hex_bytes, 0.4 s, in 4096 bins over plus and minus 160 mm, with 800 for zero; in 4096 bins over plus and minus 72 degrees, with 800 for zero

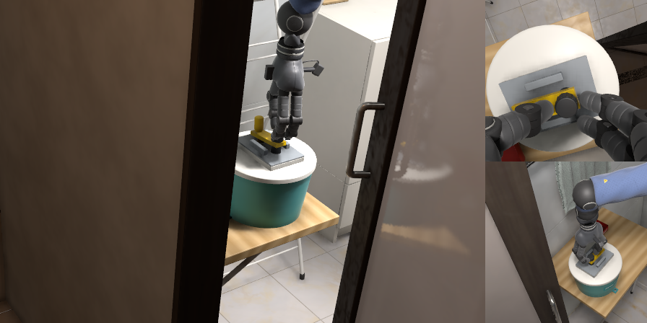R 169 852 1640, -1 100 0, 26 0 -96, 28, tips 0 -26 176, 15 24 178, -15 24 178. Base. Camera 1083, 5 50 86, 100 -10 0

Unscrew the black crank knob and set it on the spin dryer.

8048038197FE7F6CADD1F800800800800800800800800800800800800
